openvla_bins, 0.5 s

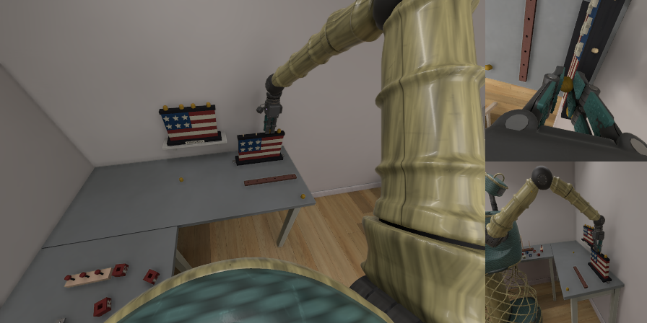R 144 -176 876, 0 73 68, -17 -67 72, 17. Base. Head -12 44. Camera 726, 0 -72 -69

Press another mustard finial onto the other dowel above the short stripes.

112 116 145 128 128 128 0 128 128 128 128 128
